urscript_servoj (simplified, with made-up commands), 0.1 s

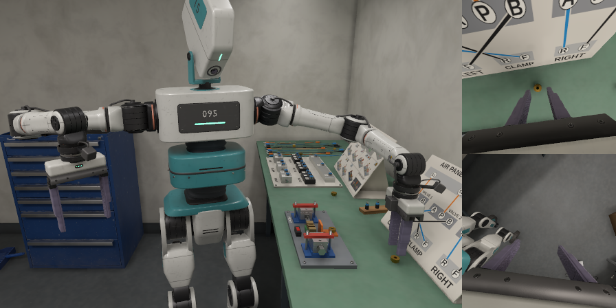R joints 95 83 -85 123 -84 98 15, 345 -369 209, 0 0 -100, 44 -90 0, 100. L joints 57 68 -63 78 -101 84 -97, 465 500 58, 0 0 -100, 96 -26 0, 43. Torso joints 393. Base. Camera 1150 -167 602, -93 22 -29, 23 97 -2
right: servoj([1.6495, 1.4497, -1.4761, 2.1491, -1.4682, 1.7115, 0.2557])
right: rq_move(55)
left: servoj([0.9963, 1.1828, -1.0985, 1.3639, -1.7631, 1.4647, -1.6978])
left: rq_move(170)
set_torso([0.393])
set_base([0.000, 0.000, 0.0000])

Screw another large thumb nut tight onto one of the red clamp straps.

left: servoj([0.9833, 1.1812, -1.1019, 1.3549, -1.7641, 1.4470, -1.7043])
set_base([0.000, 0.000, -0.0001])
